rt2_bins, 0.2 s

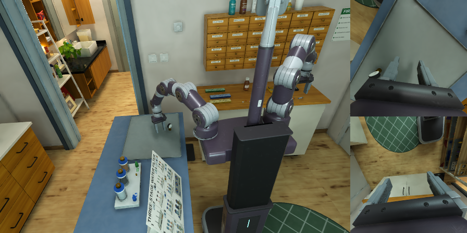R 297 -421 426, 0 0 -100, 0 100 0, 94. L 450 460 126, -15 -4 -99, -36 93 1, 49. Base. Camera -752 416 1111, 81 -5 -59, -11 -99 -6

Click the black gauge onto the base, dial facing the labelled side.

0 128 128 128 128 128 128 0 160 110 127 134 112 152 122 128 128 128
